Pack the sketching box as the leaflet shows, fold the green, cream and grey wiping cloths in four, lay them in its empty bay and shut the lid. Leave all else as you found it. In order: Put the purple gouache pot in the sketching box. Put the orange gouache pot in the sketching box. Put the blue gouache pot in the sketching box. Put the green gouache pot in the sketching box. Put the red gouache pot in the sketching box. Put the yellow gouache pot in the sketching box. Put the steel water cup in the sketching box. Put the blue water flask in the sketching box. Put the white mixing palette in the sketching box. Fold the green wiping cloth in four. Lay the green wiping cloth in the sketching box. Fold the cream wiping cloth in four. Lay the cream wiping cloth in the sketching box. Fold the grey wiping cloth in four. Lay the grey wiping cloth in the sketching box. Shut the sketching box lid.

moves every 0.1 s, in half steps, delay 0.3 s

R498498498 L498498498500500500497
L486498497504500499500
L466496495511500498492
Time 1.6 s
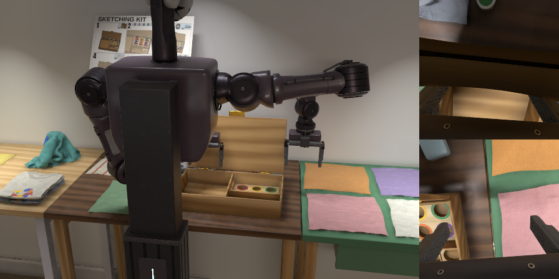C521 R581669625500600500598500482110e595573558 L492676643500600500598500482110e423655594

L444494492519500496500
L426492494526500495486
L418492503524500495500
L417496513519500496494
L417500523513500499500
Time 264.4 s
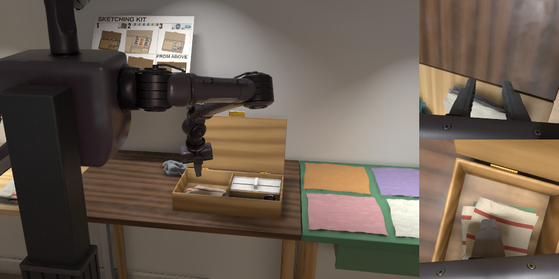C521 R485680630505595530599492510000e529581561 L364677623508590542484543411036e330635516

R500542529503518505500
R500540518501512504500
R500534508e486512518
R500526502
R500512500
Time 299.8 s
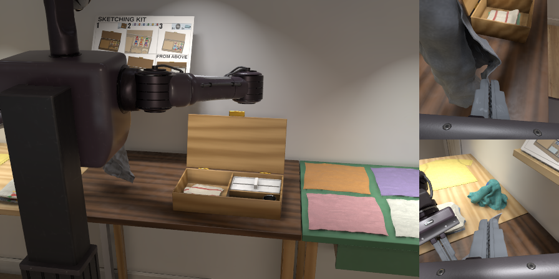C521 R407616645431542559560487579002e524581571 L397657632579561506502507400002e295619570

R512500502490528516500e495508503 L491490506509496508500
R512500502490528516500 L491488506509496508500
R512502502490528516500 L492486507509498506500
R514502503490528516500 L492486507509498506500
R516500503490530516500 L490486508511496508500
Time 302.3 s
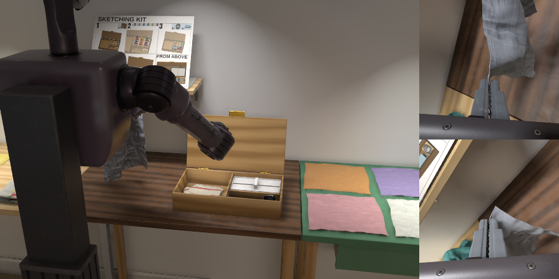C521 R428623653502554584560567456002e501623568 L387638653538577551501555416002e296609587

R516508503491526523500 L503486517507496514500e523488538
R512508502493524525500 L503486517507498514500e523486536
R514508503493524523500 L503484517508498512500e520482531
R514508503493524523500e462520494 L503484515508498512500e518476532
R512508502493524523500e460520496 L503486515506498511500e515464534
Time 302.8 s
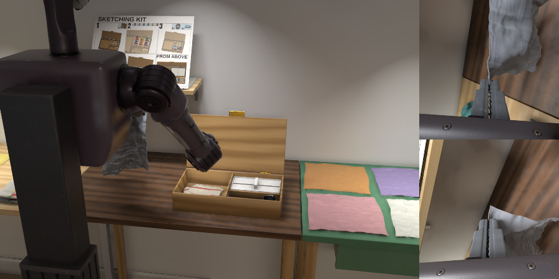C521 R432626655510563577532572438002e491631565 L387635659526577559495562421002e301604597

R510508502491524523500e466514497 L503486515506498511500e511452533
R510506502492522521500e473508500 L503488513506498511500e510452529
R508506502494518517500e477508501 L502490511506498509500e511458525
R508504502495514513500e482506500 L503492507505500507500e510468519
R506502499498512510500e485502501 L503492505503500505500e509476514
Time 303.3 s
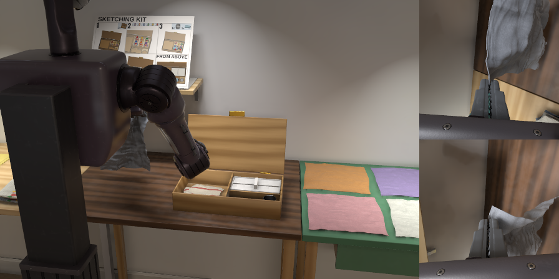C521 R435629656512571570500570429002e482636563 L387631664517575564489566425002e305596606

R502500498
R500498498500502502500
R500498498
hold
hold
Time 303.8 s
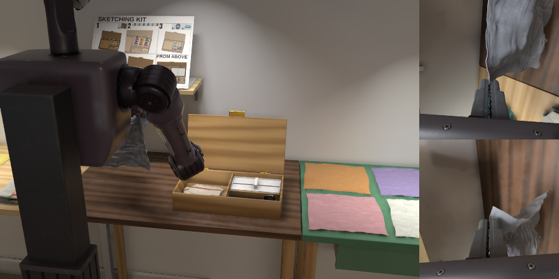C521 R436630657513574566487567427002e478637563 L388630666513574566487567427002e307588611

hold
hold
hold
hold
hold
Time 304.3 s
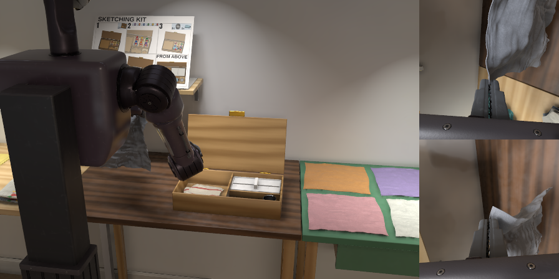C521 R436630657512574566486567427002e477637563 L388630666513574566487567427002e307588610

hold
hold
hold
hold
hold
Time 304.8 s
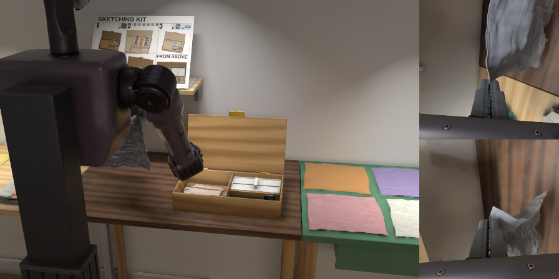C521 R436630657512574566486567427002e477637563 L388630666513574566487567427002e307588610

hold
hold
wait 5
R505510503 L501508504500500502500e502492502
R508524510 L504520511e501486504
R510534510498500502500 L506528511e498488502
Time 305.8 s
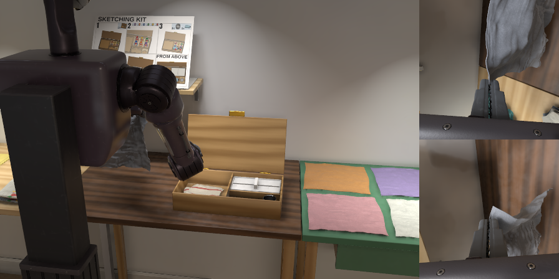C521 R436630657512574566486567427002e477637563 L388630666513574566487567427002e307588610

R509538508 L503534507498500500500e494490499
R505538497498500502500 L500534498496500499500
R501536486496500501500 L499532487496500501500
R496534471496500501500 L496532471496500501500
R492530460496500501500 L495528458496500501500
